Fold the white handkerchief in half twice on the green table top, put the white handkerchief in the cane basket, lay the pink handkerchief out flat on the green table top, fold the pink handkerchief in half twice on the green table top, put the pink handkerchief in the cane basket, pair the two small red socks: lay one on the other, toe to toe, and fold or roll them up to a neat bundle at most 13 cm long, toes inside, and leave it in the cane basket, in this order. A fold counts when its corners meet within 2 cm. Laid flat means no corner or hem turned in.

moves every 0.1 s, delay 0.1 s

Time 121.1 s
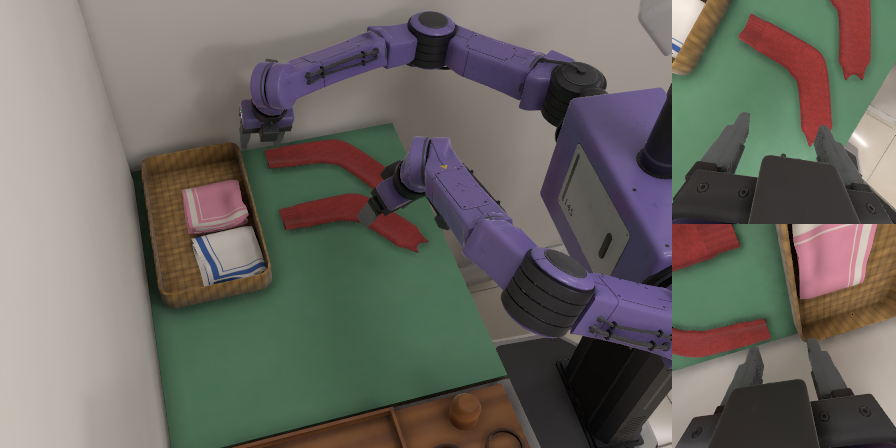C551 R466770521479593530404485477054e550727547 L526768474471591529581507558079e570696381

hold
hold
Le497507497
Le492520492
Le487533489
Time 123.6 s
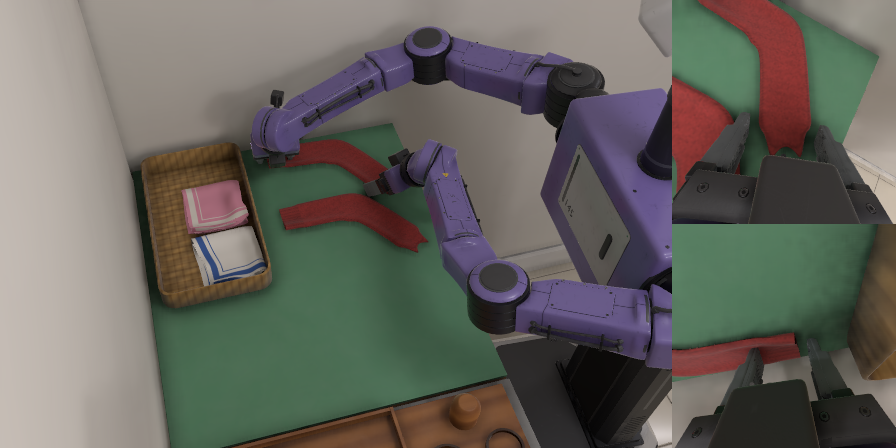C551 R471798537491586551401500483054e550736547 L530797519463578551581500558079e566741409

hold
L499501500500500500480
R502502500
R505502501500500500488 L500500500500500500479
R508502502 L500500500500501500500
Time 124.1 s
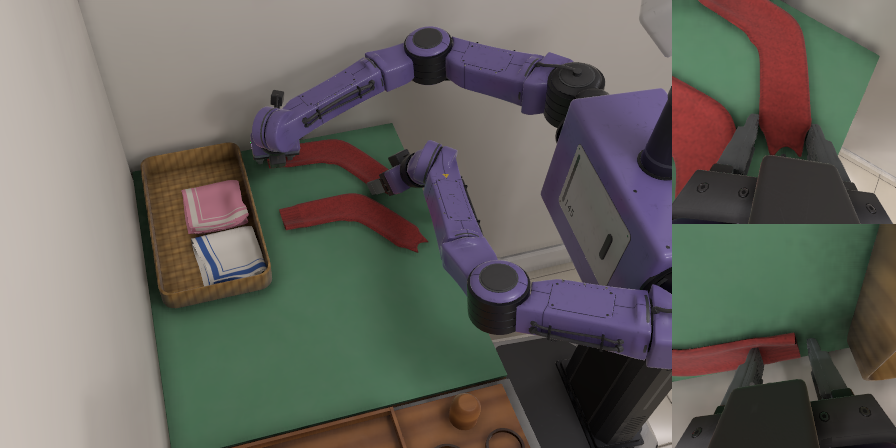C551 R471798537491586551402500483054e550737547 L530798519463578551581500558059e566742409

R510502502500500501486 L500500500500501500490
R510502502 L499500500500501500490
R510502502499501501490 L499500500500500500490
R510503502499501500490 L500500500499500500490
R510503502499501500491 L500500500499500500490
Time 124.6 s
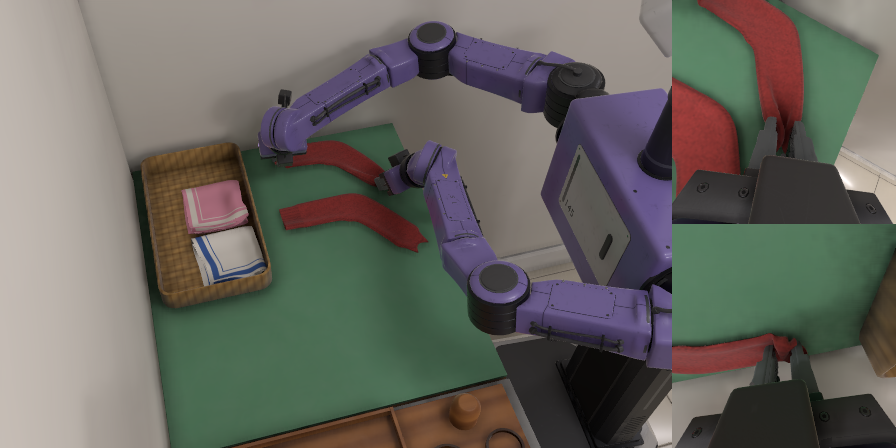C551 R475798538491586551401499483019e552736550 L530798519464578551582500558020e566742409

R508503502500501500491 L500500500500500500490
R505502501500500500495 L500500500500500500495
R503502501500500500495 L499501500500500500495
L499501500500499500500
R501503501500500499500
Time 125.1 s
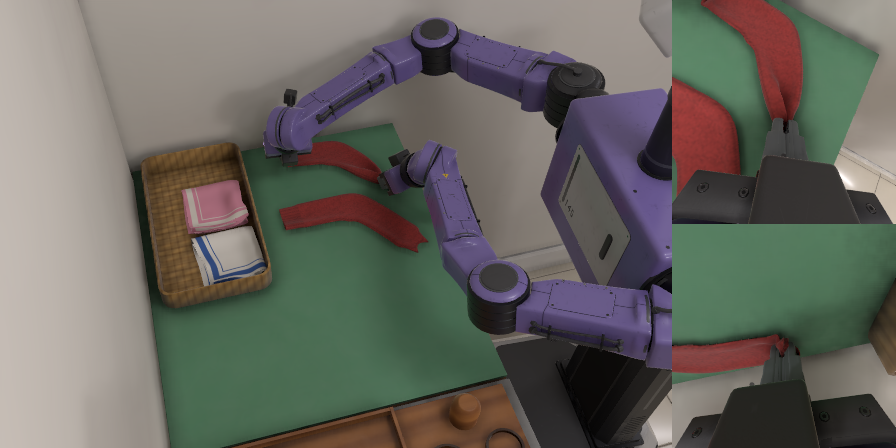C551 R478798538490586551401499483004e554735552 L530798519463578551582501558005e566741409

R500503501500499499500
R500503501500499499490
hold
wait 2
R500502500
Re497487498
